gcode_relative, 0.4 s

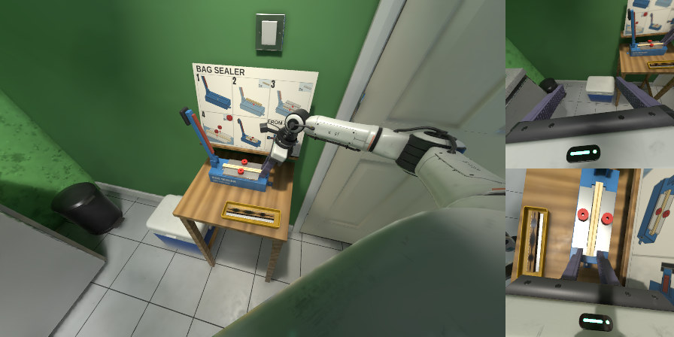R 544 -298 77, 24 27 -93, 75 -66 0, 36. L 383 427 340, 76 -37 -54, -46 -89 -4, 128. Base. Head -28 46. Camera 142 -37 582, 62 -32 -72, -46 -89 0

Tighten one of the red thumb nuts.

T1 G91 G1 X2.4 Y1.4 Z14.8 A-1.4 B-0.9 C3.0 S36.1
